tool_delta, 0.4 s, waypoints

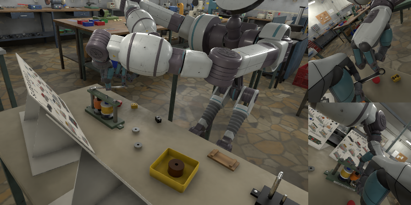R -117 392 900, -27 94 -22, -73 -34 -59, 0, tips 30 55 100, 26 56 152, 8 55 93. L -182 404 869, 4 100 -1, 27 -2 -96, 0, tips 25 -45 132, 28 -71 134, 8 -56 78. Base. Camera 514, 3 47 88, 100 -7 0

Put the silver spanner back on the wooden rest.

R508501498500499500500t499500499i502490496m500500501 L501503502499500501500t500499500i499501500m500501505
